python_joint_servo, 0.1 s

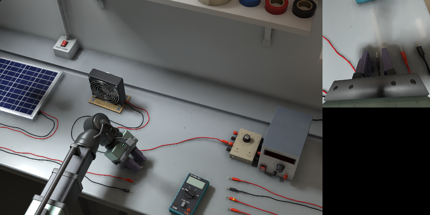R joints -1 75 75 -47 -95 -85, 586 -125 24, -8 -73 -68, -99 11 0, 26. Torso joints 538. Base. Camera -148 -539 1367, 57 25 -79, 35 -94 -4
arm.servo_j([-0.015, 0.075, 0.075, -0.818, -1.661, -1.481])
arm.gripper.move(0.026)
torso.move(0.538)
base.move(0.000, 0.000, 0.000)

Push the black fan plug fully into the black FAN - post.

arm.gripper.move(0.000)
